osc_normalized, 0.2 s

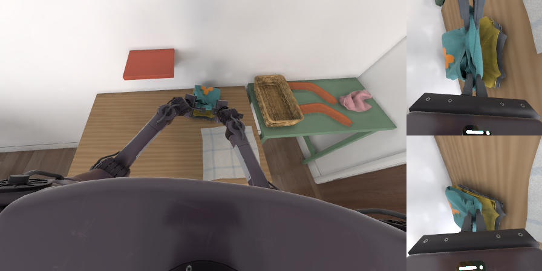R 639 -10 81, 71 27 -65, -68 3 -74, 7. L 644 109 87, 66 -19 -73, -70 19 -69, 7. Base. Camera 120 8 728, 46 5 -88, 10 -99 0

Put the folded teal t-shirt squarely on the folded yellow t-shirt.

[-0.016, 0.001, -0.022, -0.007, 0.006, -0.010, 0.90, -0.016, 0.000, -0.027, -0.017, 0.010, -0.011, 0.88, 0.000, 0.000, 0.000]
